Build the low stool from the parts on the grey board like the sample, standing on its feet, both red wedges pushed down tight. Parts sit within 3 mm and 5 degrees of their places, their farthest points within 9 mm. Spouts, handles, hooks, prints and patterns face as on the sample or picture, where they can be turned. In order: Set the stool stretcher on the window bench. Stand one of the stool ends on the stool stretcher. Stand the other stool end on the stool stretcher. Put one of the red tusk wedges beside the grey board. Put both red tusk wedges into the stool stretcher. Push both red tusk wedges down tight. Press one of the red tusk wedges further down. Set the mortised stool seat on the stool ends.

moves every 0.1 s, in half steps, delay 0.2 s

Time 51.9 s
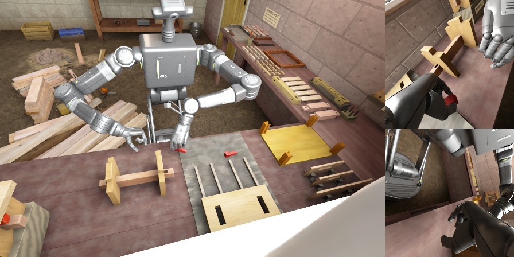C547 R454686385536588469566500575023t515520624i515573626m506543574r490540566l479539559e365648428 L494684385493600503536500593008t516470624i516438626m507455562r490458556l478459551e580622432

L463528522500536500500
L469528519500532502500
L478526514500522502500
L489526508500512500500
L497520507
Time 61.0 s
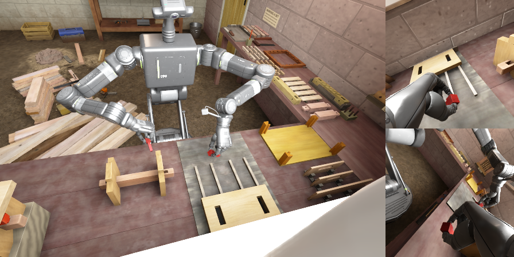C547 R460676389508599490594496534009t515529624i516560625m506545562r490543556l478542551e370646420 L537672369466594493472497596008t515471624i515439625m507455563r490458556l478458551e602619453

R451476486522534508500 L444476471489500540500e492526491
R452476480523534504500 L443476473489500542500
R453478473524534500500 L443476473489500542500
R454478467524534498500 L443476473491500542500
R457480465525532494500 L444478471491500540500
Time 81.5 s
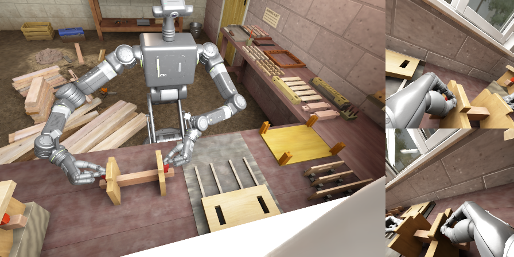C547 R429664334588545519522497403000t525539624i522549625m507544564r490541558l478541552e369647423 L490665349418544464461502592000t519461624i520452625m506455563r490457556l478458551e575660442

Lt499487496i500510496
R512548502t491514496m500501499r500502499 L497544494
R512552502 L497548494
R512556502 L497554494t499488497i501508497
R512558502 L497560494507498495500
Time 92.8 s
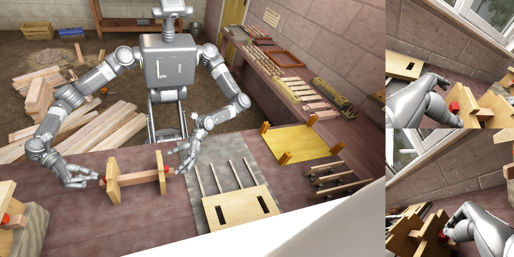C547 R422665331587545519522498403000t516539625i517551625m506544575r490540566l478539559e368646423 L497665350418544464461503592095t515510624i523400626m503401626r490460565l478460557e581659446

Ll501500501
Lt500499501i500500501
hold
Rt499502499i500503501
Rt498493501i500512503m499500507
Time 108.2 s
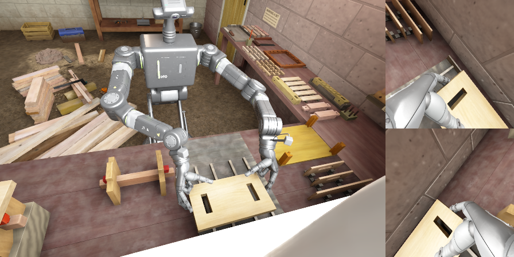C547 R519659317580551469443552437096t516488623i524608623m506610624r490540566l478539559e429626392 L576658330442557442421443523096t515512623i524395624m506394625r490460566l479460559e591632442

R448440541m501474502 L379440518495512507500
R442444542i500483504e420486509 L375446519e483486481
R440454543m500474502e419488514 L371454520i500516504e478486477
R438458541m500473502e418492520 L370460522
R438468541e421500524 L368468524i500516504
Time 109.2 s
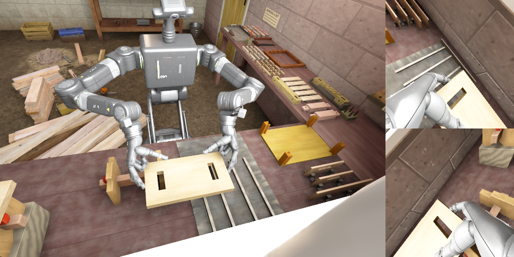C547 R476644329580551468442552438096t516488623i524607624m506608625r490540567l478539559e387621402 L533643341442557442421443523096t515512623i524393624m507392624r490460566l479460559e584627436

R436486541m501472501 L369488528m500523502
R438486541 L371488528495512509500
R438488541m501471501 L371490528i500519505m500524502
R438488539 L371488528e438498468
R438488539 L373488530e434494469
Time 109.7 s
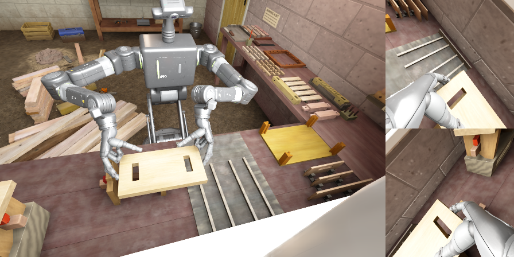C547 R453643336580551468442552438096t516488623i524607624m506608625r490540567l478539559e369621415 L509642347441557442421443524096t515512623i524393624m507392624r490460566l479460559e574627429

R442488538499490492500m501470502 L377488529m500525502e432494471
R453490536 L389492527i499519505
R473496531 L406498522i499520505
R498506523 L432508516m500526503
R519512515m500469501 L453514508
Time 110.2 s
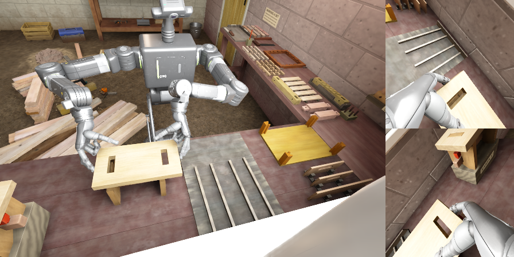C547 R432643342580551467441552438096t516488623i524607624m506608625r490540567l478539559e357620431 L489641353441557442421443524096t515512623i524394624m507392625r490460566l479460559e561625423

R530508511 L464510504
hold
Ri500484504m501468501 L468492505m499526501
R537492512
hold
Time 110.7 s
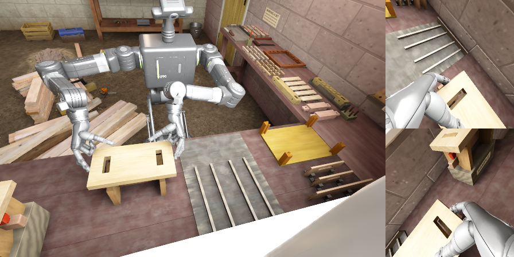C547 R430646342580551468441552438096t516488623i524607624m506608625r490540567l478539559e355621433 L487645353442557442421443524096t515512623i524395624m506393625r490460566l479460559e560627423

hold
Li500518504
hold
hold
Lm501525501
hold
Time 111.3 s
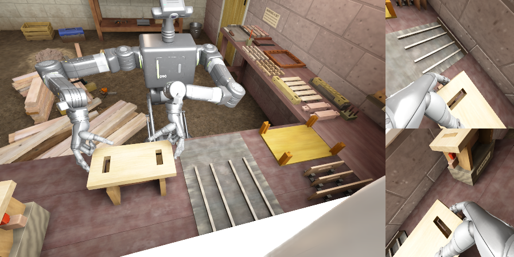C547 R430646342580551468441552438096t516488623i524607624m506608625r490540567l478539559e355621433 L487645353442557442421443524096t515512623i524394624m506393625r490460566l479460559e560627423

Rm501467501
Li500518504
hold
Rm500467500
Lm500526501
hold
hold
Ri499485504
hold
hold
Ri499484504
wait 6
Rm500468501
hold
Lm499527501
hold
hold
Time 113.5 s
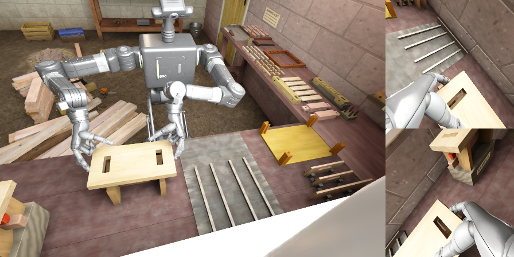C547 R430646342580551467441552438096t516488623i524607624m506607625r490540567l478539559e355621433 L487645353442557442421443524096t515512623i524394624m506393625r490460566l479460559e560627423

Rm501468501
hold
Ri500484504 Lm500527501
Li500517504
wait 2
R539496505501486492500 L470496503498508511500
R541500501503482493500 L470502503500506512500
R541502501 L470504503500506512500
R539504505 L470504501m501527501
R538504510 L470502503
R539504512 L468504503
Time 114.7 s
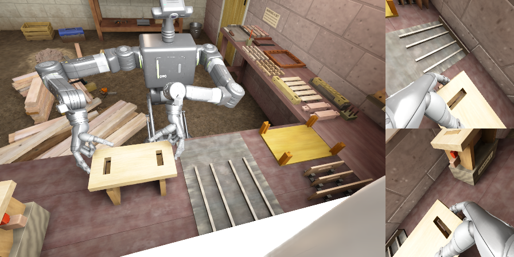C547 R430647341580552471443553437096t516488623i524607624m506607625r490540567l478539559e356621431 L487646353442558442421442521096t515512623i524394624m506393625r490460566l479460559e559628423

R539504512 L468504503
R539504512 L468504503
R539502512m501469501
Rr500500499 Lm499527501
hold
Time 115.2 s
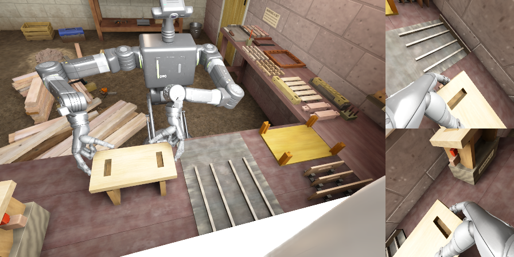C547 R430649341580552470442552437096t516488623i524607624m506607625r490540567l478539559e356622431 L487649353442558442421442521096t515512623i524394624m507393625r490460566l479460559e559629423

Rr501500499
Li499516504
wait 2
Li500516504
Ri499484504
Rr499500500 Li500515504
hold
Rr499500501
Rr500500501 Lm500528501
hold
Rm500469501
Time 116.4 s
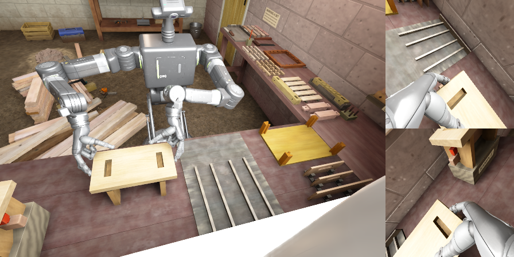C547 R430650341580552471442552437096t516488623i524607624m506607625r490540566l478539559e356622431 L487649353442558442421442521096t515512623i524394624m506393625r490460566l479460559e559629423

Lm499529501
hold
Ri499484504
Lm500529501
hold
hold
Ri499484504
Rr500500499 Lm500530501
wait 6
Rr501500500 Lm499530501
hold
Lm499531501
hold
Rr500500501 Lm500531501
hold
Rr499500501 L470492503
R539498512r499500500 L470498503
R539504512 L470504503
R539510512m501469501 L470508503
R539514512 L470512503i499515503
R539514512 L470512503e494510499
R539514512 L470512503
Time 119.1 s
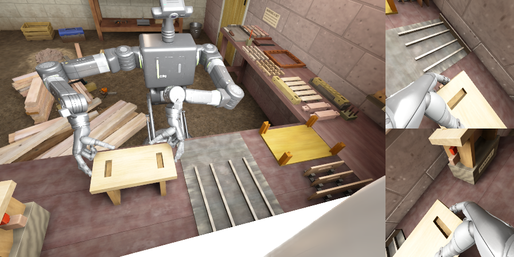C547 R430651341580552470442552437096t516488623i524607624m507607625r490540567l478539559e356622432 L487651353442557442421442521096t515512623i524394624m507393625r490460566l479460559e559631423

R539512512498488490500 L468510503i499517504
R539510512r500500499 L468508503494510511500
R539508512 L468506503
Rm500470501 Li498515504
R540506511 Lm498528501
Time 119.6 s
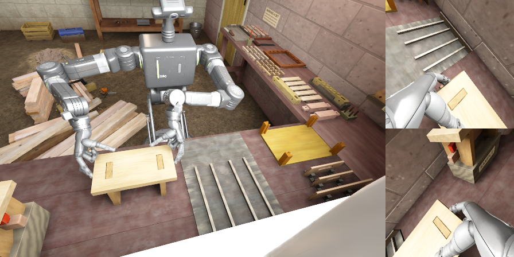C547 R430654341580552470443551436096t516488623i524606624m507606625r490540566l478539559e356623432 L487654354443557441421443522096t515512623i525396625m507395625r490460566l479460559e560632424

L466502502500510510500i498512502m498527501
Rm499472501
Ri498486503r500501501 Lm498526501
Li498515504m498525502
Ri497485503 Li497515504m497525502
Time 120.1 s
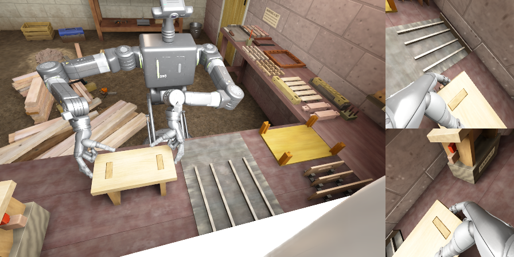C547 R430654341580552470443551436096t516488623i525605624m507605625r490540565l478539559e356623432 L487654353443557441420443522096t515512623i524396624m507396625r490460566l479460559e560632423

Ri497486503 Li497514503
Li498512503m498524502
Rm499473501r500500501 Lm498524502
hold
Rm499473502 Lm498524502
Rm499474502 Lm498523502
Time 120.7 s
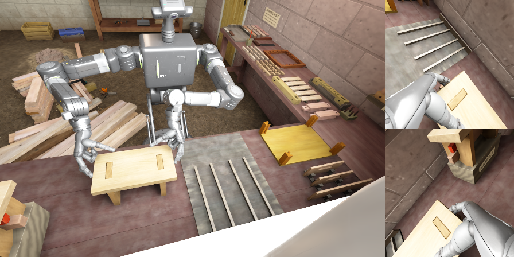C547 R430654341580552470443551436096t516488623i523605624m506605625r491540566l478539559e356623432 L487654353443557441420444522096t515512623i523395625m506395625r490460566l479460559e560632423

Rr501500501
hold
hold
Li499513503m498522502
Rm500475502r500501501
Rr499501501
hold
Lm499521503
hold
Rm500475502
Rr500500499
Rm499476502 Lm498521502
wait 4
Rm500477502r500499500
Lm498520502
hold
hold
hold
Rm499478502
Rr501500499
Lm497520502
R536506510m500478502 L472504503
R530506509503492491500r500500499 L484502503499508508500
R517504505503494493500m500479502 L496502503499504504500m498520503
R502504502501496496500i499487503 L507502503498502502500i499514503
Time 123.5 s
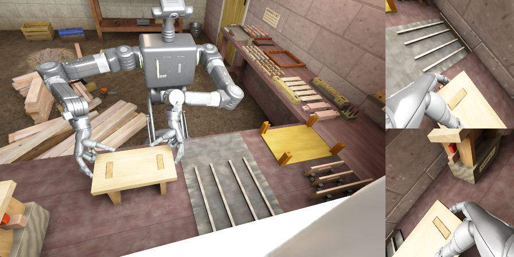C547 R430654341580552470443551435096t516488623i523604624m506605625r491540566l478539559e356623432 L487654354443557441420444522096t515512623i523395624m506395625r490460566l479460559e560632423

R489500498502496498500r499500500 L515500506498500502500i499512503m499516502
R488498500500498498500m499486501r500500501 L522496510i500508501m499512501
R484494501m499492500r500500501 L529488515m500507500
R478494500500500500500i500500501m500495500 L539472526500502502500i501496499m501500500e539488514
R467490497i501511498m500499500 L546456531i501490499m501489499e541476513
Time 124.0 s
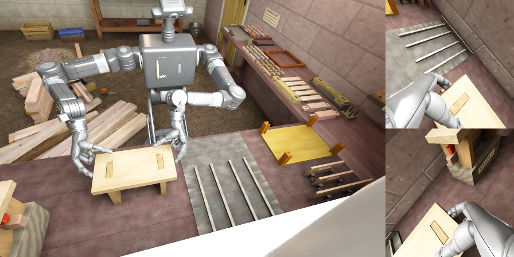C547 R427655340580552470443551435088t515488623i523592627m506590627r490540566l478539559e355623434 L492654355444557441420444522087t515512623i522409627m504411628r490460566l479460559e564632425

R458476501i501512497m500514499 L539442536i501490498m501485498e537470512
R451458508i501509497m500517498 L526444534i501492498m501487498
R452442518m500514498 L517450528i500494498
R461438523i500504499m500507499 L512466520i500497499
R475450518 L506482511
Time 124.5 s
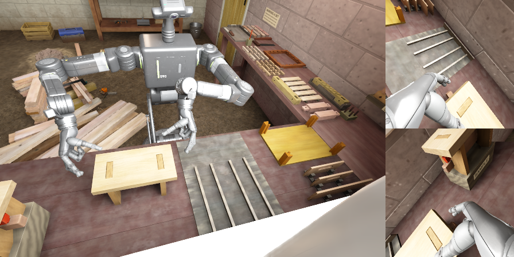C547 R416648340580552470443551436096t515488623i523601626m506604626r490540566l478539559e352620439 L499642362443557441420444522096t515512623i524395625m506394626r490460566l479460559e572626428

R488466512
R495484507
R499492504
hold
hold
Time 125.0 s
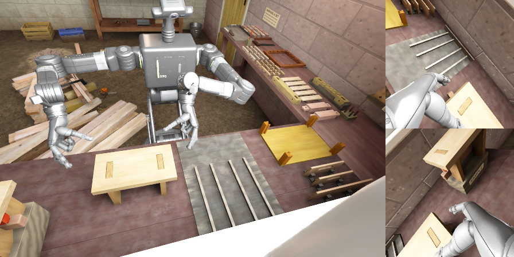C547 R413641343580552470443551436096t516488623i523604625m506606626r490540566l478539559e351619442 L500640363443557441420444522096t515512623i524394624m506394626r490460566l479460559e572626428

hold
hold
R504498501 L504498501
R506498501 L506500501
hold
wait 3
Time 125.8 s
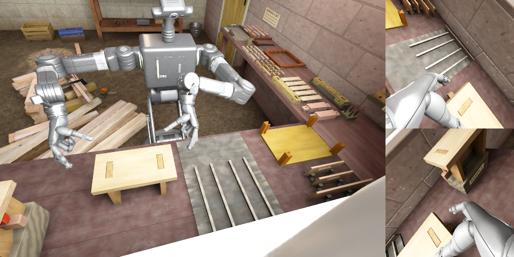C547 R413641343580552470443551436096t516488623i523604625m506606626r490540566l478539559e351619441 L500641363443557441420444522096t515512623i524394624m506394626r490460566l479460559e573626428

hold
hold
hold
hold
hold
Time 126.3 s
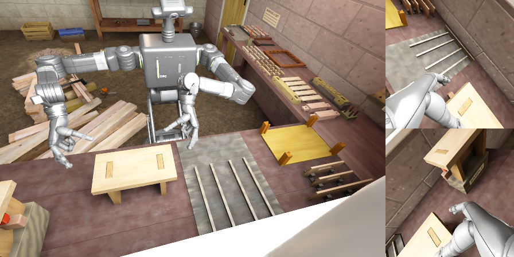C547 R413641343580552470443551436096t516488623i523604625m506606626r490540566l478539559e351619441 L500641363443557441420444522096t515512623i524394624m506394626r490460566l479460559e573626428

hold
hold
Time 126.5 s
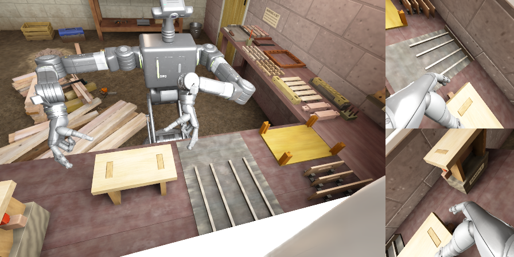C547 R413641343580552470443551436096t516488623i523604625m506606626r490540566l478539559e351619441 L500641363443557441420444522096t515512623i524394624m506394626r490460566l479460559e573626428

hold
hold
hold
hold
hold
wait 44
done
